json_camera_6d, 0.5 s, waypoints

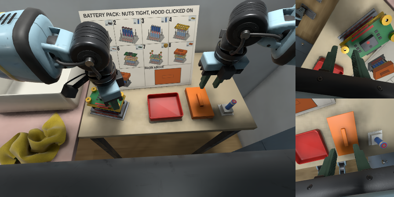R 208 -48 467, 0 52 85, 100 -6 3, 36. L -111 9 447, 0 53 85, -44 -76 47, 32. Base. Head -3 58. Camera 1300, 0 -54 -84
{"right": {"position": [0.208, -0.048, 0.467], "rotation": [-0.063, -0.850, 0.523, 0.998, -0.056, 0.030], "gripper": 0.036}, "left": {"position": [-0.111, 0.009, 0.447], "rotation": [-0.900, 0.369, -0.232, -0.436, -0.765, 0.475], "gripper": 0.032}, "base": [0.000, 0.000, 0.000], "head": [-0.051, 1.006]}

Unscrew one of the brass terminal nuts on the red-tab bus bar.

{"right": {"position": [0.208, -0.048, 0.467], "rotation": [-0.063, -0.850, 0.523, 0.998, -0.056, 0.030], "gripper": 0.036}, "left": {"position": [-0.106, 0.018, 0.469], "rotation": [-0.900, 0.368, -0.233, -0.436, -0.764, 0.475], "gripper": 0.032}, "base": [0.000, 0.000, 0.000], "head": [-0.050, 1.004]}
